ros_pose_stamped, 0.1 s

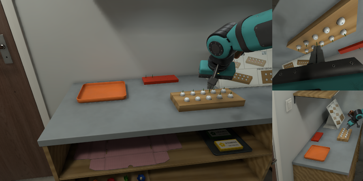R 529 -108 880, 38 -33 -86, 66 75 1, 1. Camera 107 411 1155, 82 -37 -43, -42 -91 -3
pose: {position: {x: 0.5286, y: -0.1079, z: 0.8804}, orientation: {x: 0.344, y: 0.901, z: -0.091, w: 0.248}}
gripper: {position: 0.0013}

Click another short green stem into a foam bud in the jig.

pose: {position: {x: 0.5275, y: -0.1083, z: 0.8746}, orientation: {x: 0.344, y: 0.901, z: -0.091, w: 0.246}}
gripper: {position: 0.0003}
